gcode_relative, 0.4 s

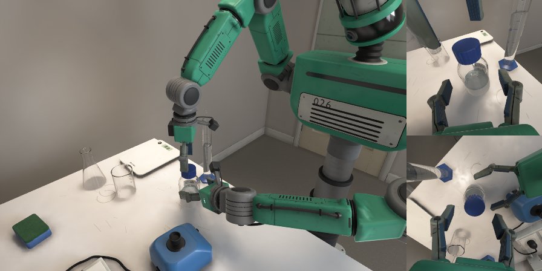R 507 -293 171, 0 -1 -100, 78 63 -1, 75. L 510 -253 87, -15 -90 -41, -99 16 1, 88. Base. Camera 905 194 611, -60 -63 -49, -71 70 -2

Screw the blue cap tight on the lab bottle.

T1 G91 G1 X0.5 Y0.6 Z30.1
T2 G91 G1 X4.0 Y32.2 Z13.6
